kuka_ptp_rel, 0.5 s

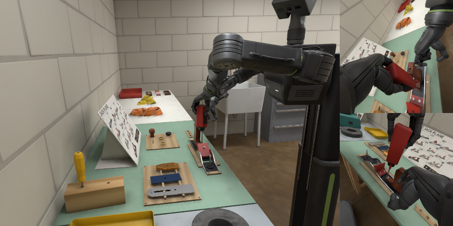R joints 33 71 -59 129 63 -40 29, 380 -161 971, -18 29 -94, 84 54 0, 18, tips 14 18 90, 14 61 92, 5 37 62, -8 34 56, -18 33 50. L joints 104 17 -115 118 51 -50 84, 430 -73 1055, -2 -5 -100, -79 61 -2, 35, tips 4 -15 103, 18 -61 105, 5 -63 105, -10 -62 103, -24 -58 92. Torso joints 828. Base. Camera 483 1016 1357, 10 -96 -27, -100 -9 -3

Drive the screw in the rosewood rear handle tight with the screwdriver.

R: GRIP(18.0)
L: PTP_REL {A1 0.14, A2 -0.03, A3 0.08, A4 -0.42, A5 0.49, A6 0.24, A7 -0.49}
L: GRIP(20.4)
L: SET_ring({ring_x -1.1, ring_y -0.6, ring_z -0.2})
